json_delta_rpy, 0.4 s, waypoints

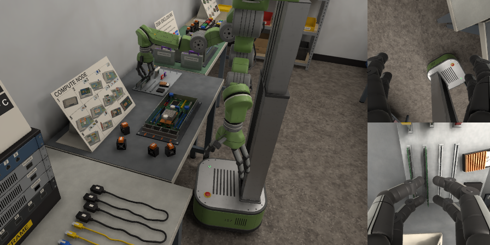R 590 -191 77, -1 1 -100, -97 23 1, 12, tips 19 -14 146, 18 14 147, -18 14 147, -18 -14 147. L 115 607 179, 0 0 -100, 81 -58 0, 126, tips 18 74 147, 18 -74 147, -18 -74 147, -18 74 147. Base. Camera 197 1362 863, 8 -81 -58, -99 -13 4

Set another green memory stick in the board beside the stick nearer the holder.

{"right": {"position": {"x": 2.1, "y": -1.4, "z": -35.2}, "rotation": {"roll": -0.2, "pitch": -0.5, "yaw": -0.1}, "thumb": {"thumb_x": 0.0, "thumb_y": 0.1, "thumb_z": 0.0}, "index": {"index_x": 0.0, "index_y": -0.1, "index_z": 0.0}, "middle": {"middle_x": 0.0, "middle_y": 0.4, "middle_z": 0.1}, "ring": {"ring_x": 0.0, "ring_y": 0.1, "ring_z": 0.0}}, "left": {"position": {"x": -0.7, "y": 0.2, "z": -0.2}}}
